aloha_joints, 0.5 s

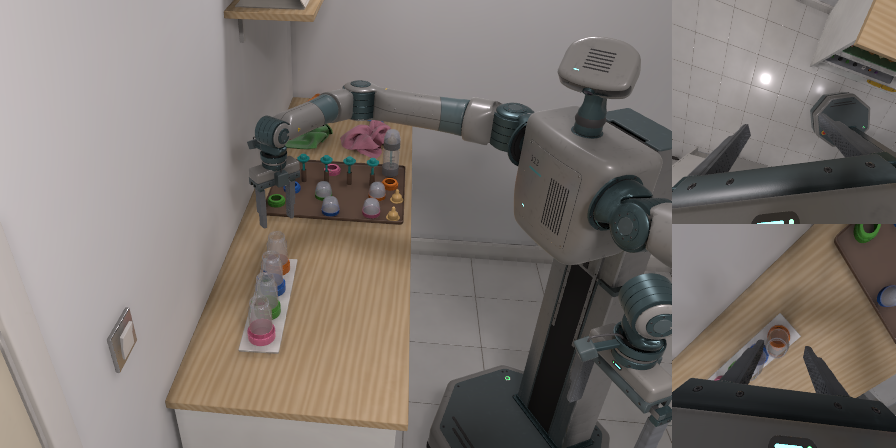R joints 90 48 -86 81 -91 94 -72, 687 -379 170, 0 0 -100, -97 -26 0, 74. L joints 10 104 1 115 107 -94 24, 406 548 291, 0 0 -100, 0 -100 0, 128. Torso joints 742. Base. Camera 1032 980 1111, -29 -77 -57, -94 35 1
[0.182, 1.816, 0.016, 2.000, 1.876, -1.649, 0.421, 1.00, 1.567, 0.836, -1.497, 1.409, -1.589, 1.634, -1.261, 0.58, 0.742, 0.000, 0.000, 0.000]

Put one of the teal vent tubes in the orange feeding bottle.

[0.179, 1.818, 0.017, 1.999, 1.876, -1.647, 0.419, 1.00, 1.590, 1.120, -1.490, 1.483, -1.575, 1.663, -1.471, 0.30, 0.742, 0.000, 0.000, 0.000]
